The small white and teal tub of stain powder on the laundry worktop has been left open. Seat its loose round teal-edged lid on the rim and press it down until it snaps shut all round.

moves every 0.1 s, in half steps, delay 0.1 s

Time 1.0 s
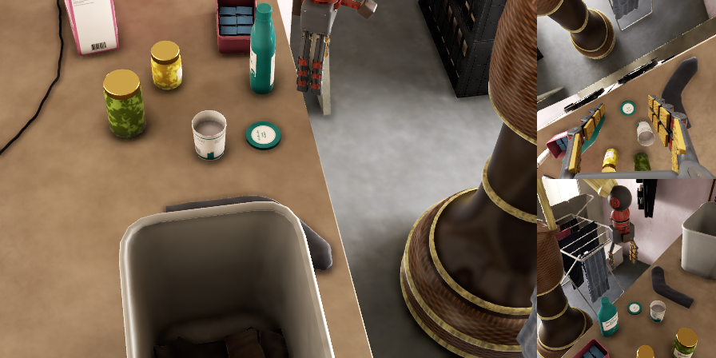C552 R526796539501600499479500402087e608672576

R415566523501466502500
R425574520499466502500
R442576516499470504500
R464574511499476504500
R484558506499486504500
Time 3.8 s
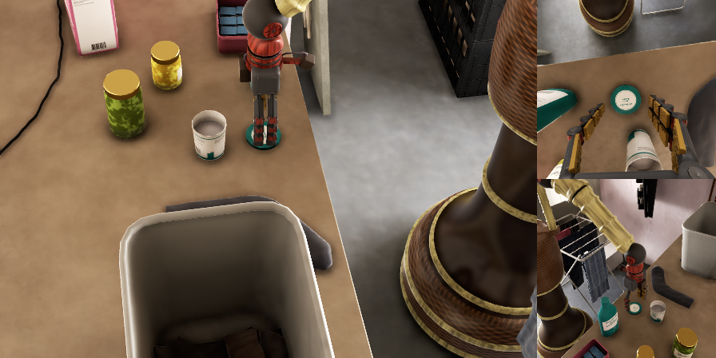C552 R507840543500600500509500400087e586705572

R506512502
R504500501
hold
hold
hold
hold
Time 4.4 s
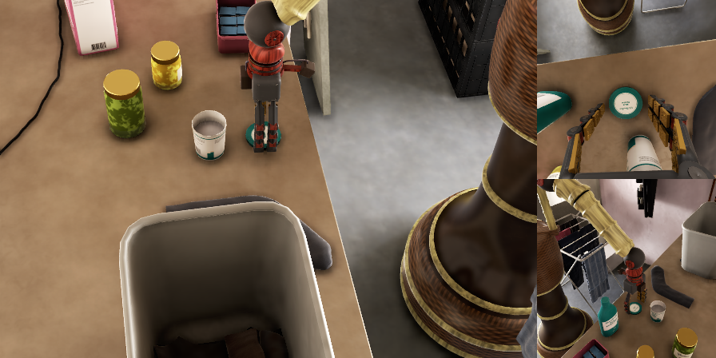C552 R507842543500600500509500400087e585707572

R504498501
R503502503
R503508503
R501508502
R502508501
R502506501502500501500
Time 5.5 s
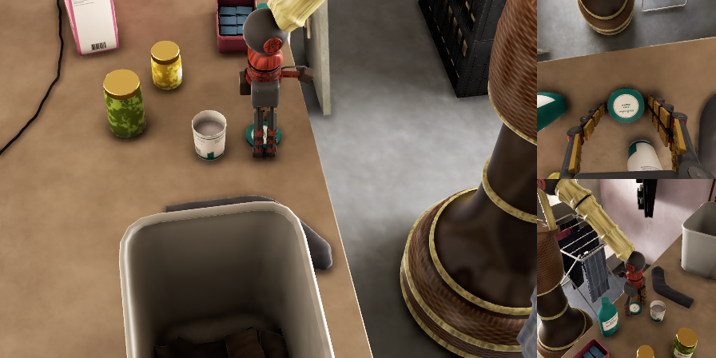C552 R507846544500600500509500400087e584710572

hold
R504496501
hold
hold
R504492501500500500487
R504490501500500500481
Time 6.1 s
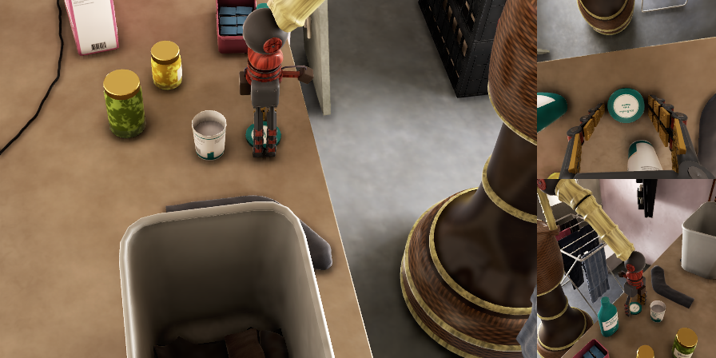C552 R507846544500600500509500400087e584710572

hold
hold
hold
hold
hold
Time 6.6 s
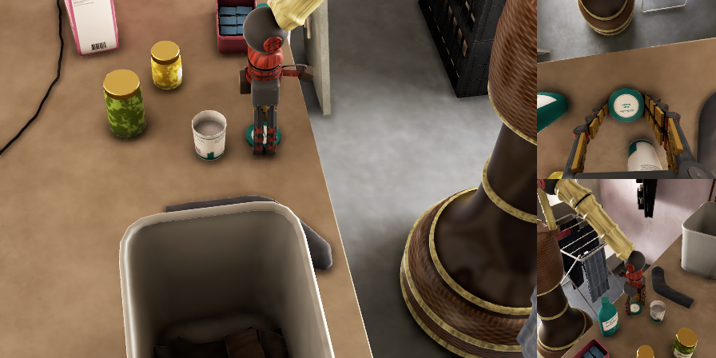C552 R507845544500600500509500400073e584709572

hold
R504496501500500500493
R504496501500500500504
hold
hold
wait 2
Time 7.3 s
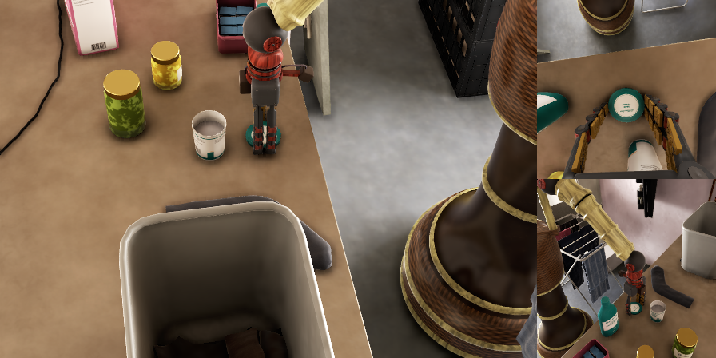C552 R507845544500600500509500400073e584709572

hold
R502478501
R502456501
R498422499
R498402499
R489386495
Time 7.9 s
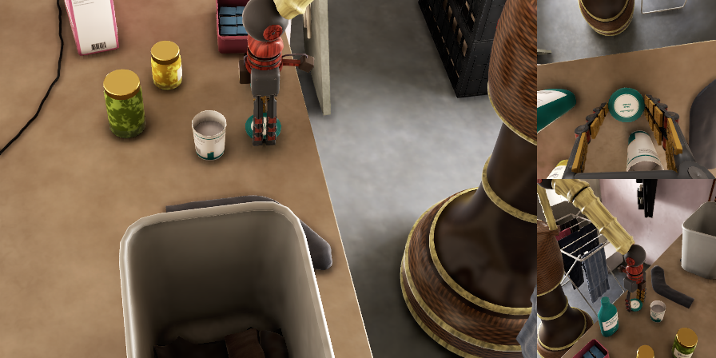C552 R507836544500600500509500400072e586704573

R475386491
R451394483
R432414476
R417446470
R409476468
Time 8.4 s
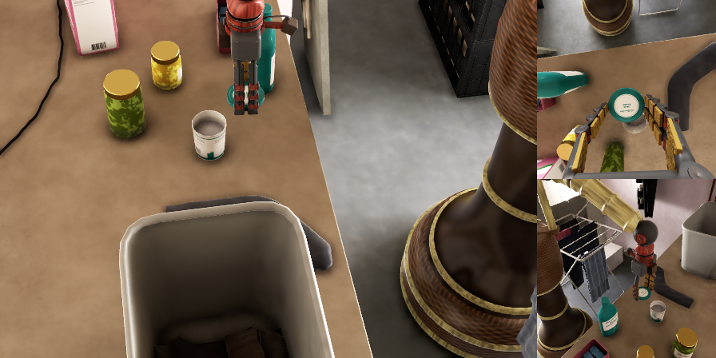C552 R493810539501600500509500400072e585701572

R416496472
R430504475
R453506483
R474508489
R493506496
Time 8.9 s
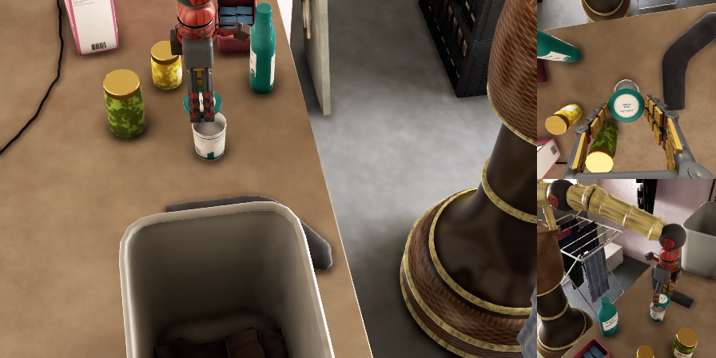C552 R477811533501600500509500400072e576723569

R504504501
hold
hold
hold
hold
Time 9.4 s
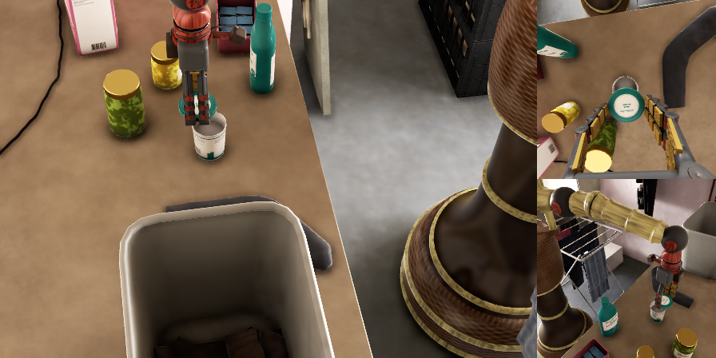C552 R475812533500600500509500400072e574729569

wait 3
R512496503
hold
R517506505
R525518507
R531530506
R531536506
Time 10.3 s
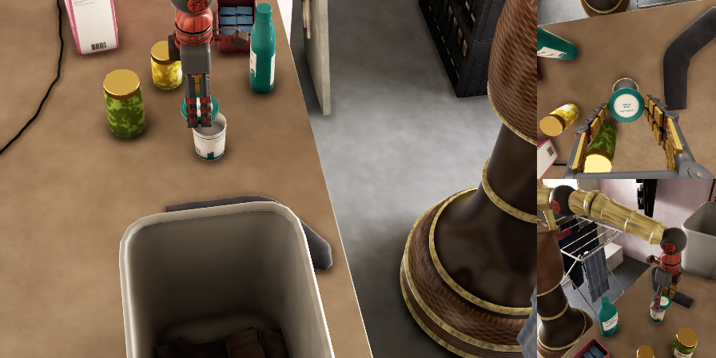C552 R477815533500600500509500400072e575726569

R525536507
R515532504
R506520502
R506516502
R506506502
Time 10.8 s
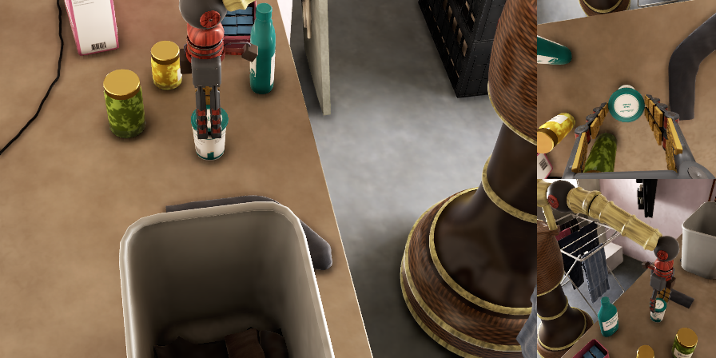C552 R481824534500600500509500400072e576724569

R508502502
R508502502
hold
hold
hold
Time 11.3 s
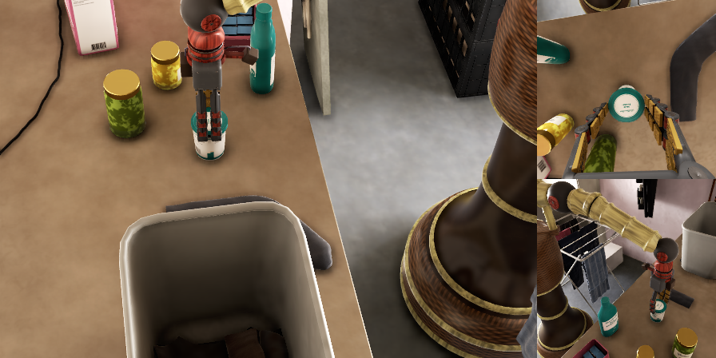C552 R481825534500600500509500400073e576725569

R504500501
hold
R501498502
hold
R506498502
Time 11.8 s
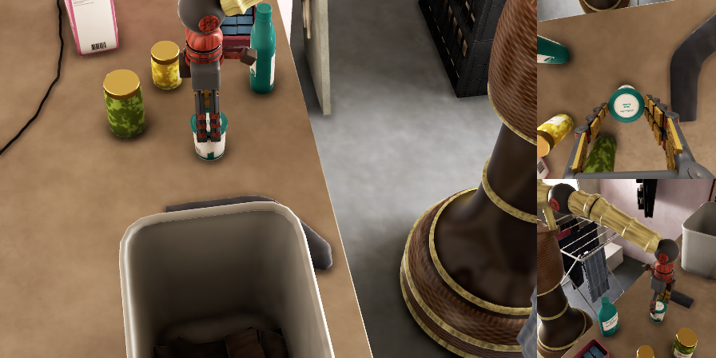C552 R480825534501600500509500400073e576727569

hold
hold
R506502502499500502490
R506504502
R508510502
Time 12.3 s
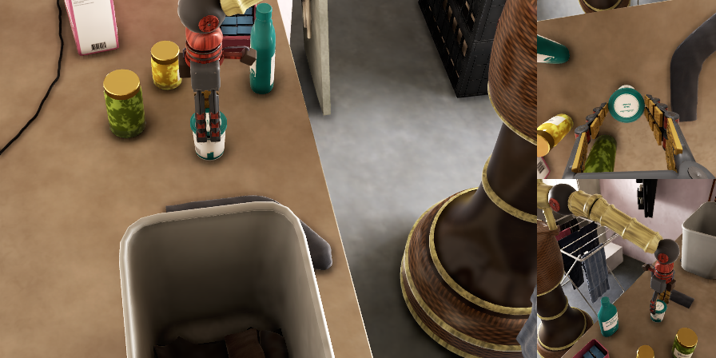C552 R480826534500600500509500400073e576726569

R508516502
R508524502
R508530502
R508534502
R510538503
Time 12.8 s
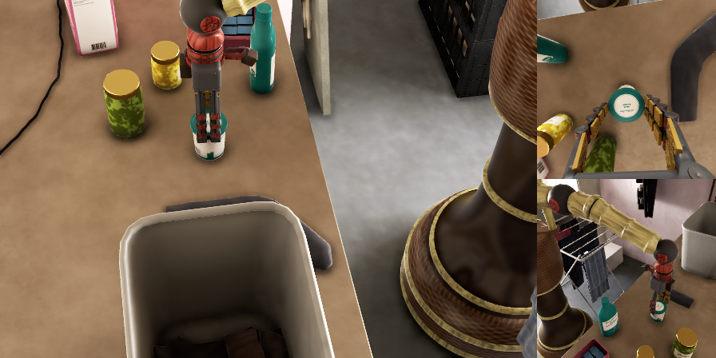C552 R480826534499600500509500400072e576728569

R510540503
Re497544497
hold
hold
hold
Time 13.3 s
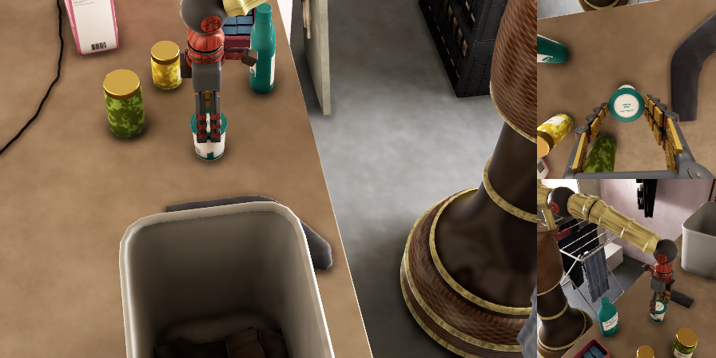C552 R480826534499600500509500400072e575730569

R508526502
R508514502
R506502502
R506494502
R506492502
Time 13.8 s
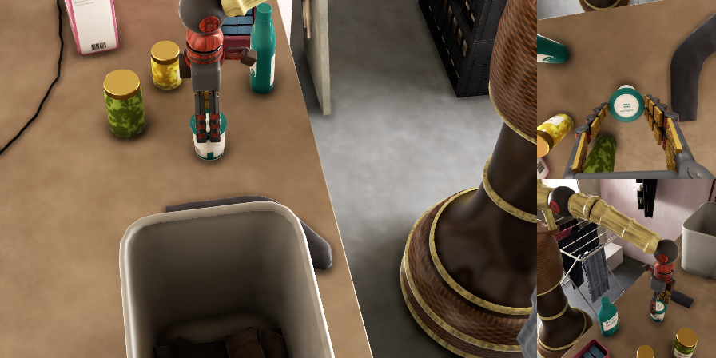C552 R480826534500600500509500400072e576729569

R508490502
hold
hold
hold
R506490502
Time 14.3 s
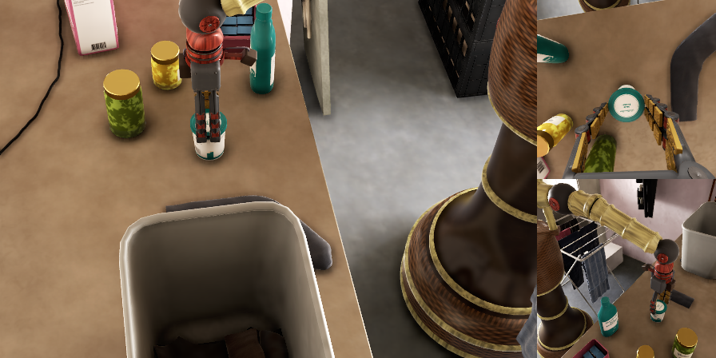C552 R480826534500600500509500400072e576726569

hold
hold
R506500502
R506502502500500500519
hold
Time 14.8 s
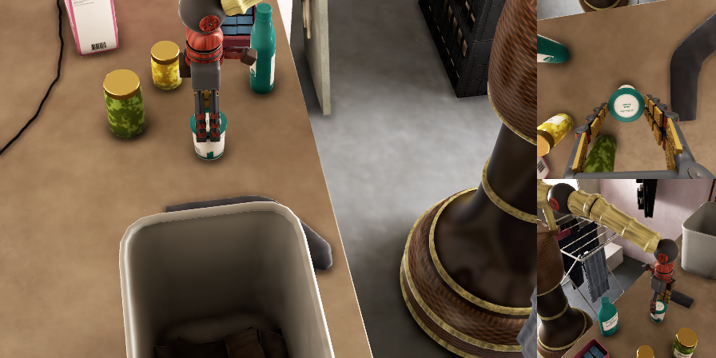C552 R480826534500600500509500400072e576726569

R506498502
hold
hold
hold
hold
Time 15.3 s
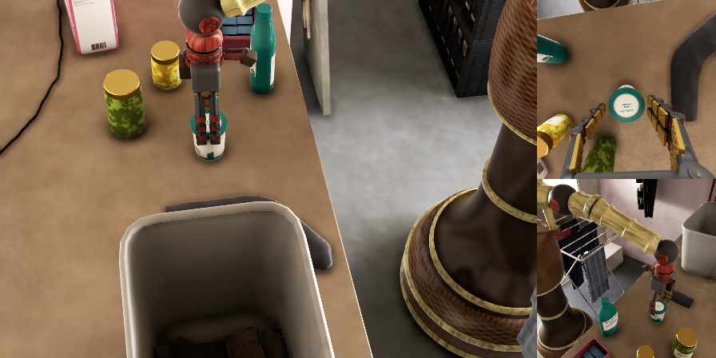C552 R480826534500600500509500400091e576727569

hold
R506492502
R506474502
R508452502
R513420505
R521402507
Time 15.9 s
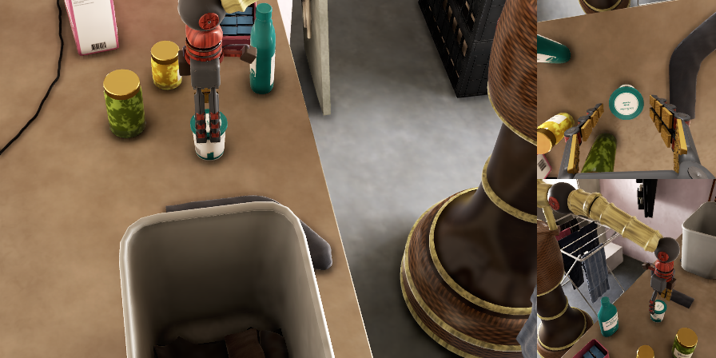C552 R480822534500600500509500400091e577724569

R525396509
R529408510
R527434509
R521456507
R513478505
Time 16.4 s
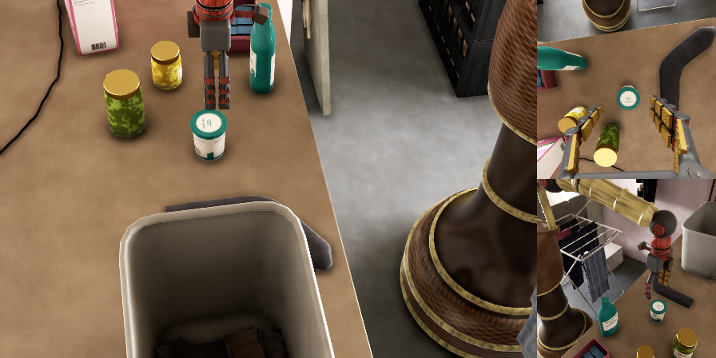C552 R485801536499600500509500400091e582706571

hold
R506496502
hold
hold
hold
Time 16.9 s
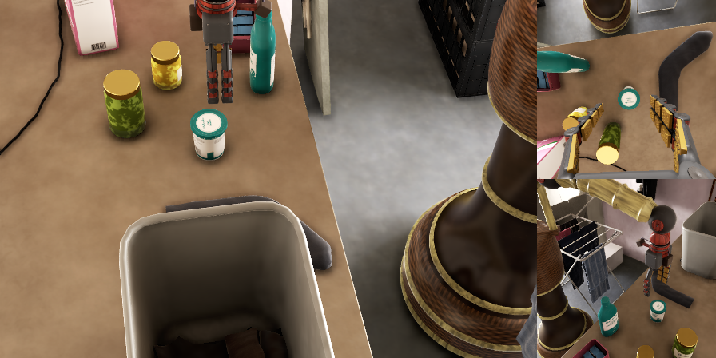C552 R486799536500600500509500400091e583703572

hold
hold
R506496502
hold
hold
hold
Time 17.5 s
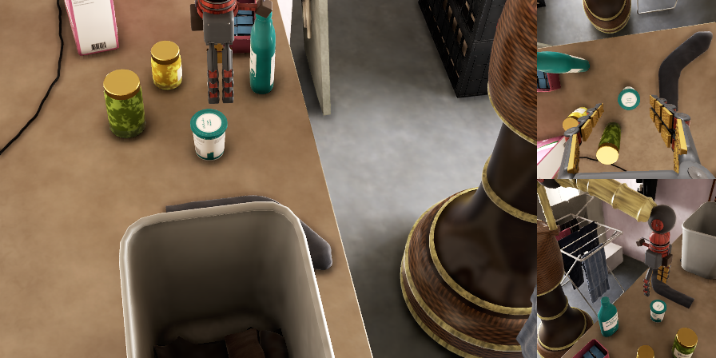C552 R486799536500600500509500400091e583703572

hold
hold
hold
hold
hold
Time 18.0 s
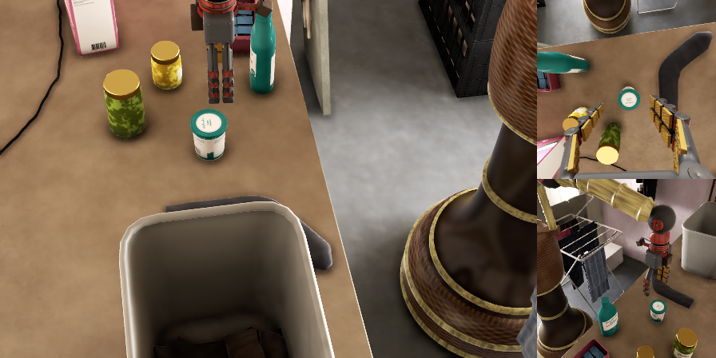C552 R486799536500600500509500400091e583703572

hold
hold
hold
hold
hold
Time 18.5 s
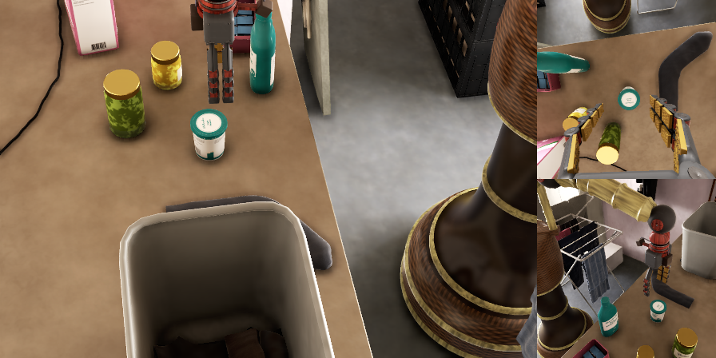C552 R486799536500600500509500400091e583703572

done
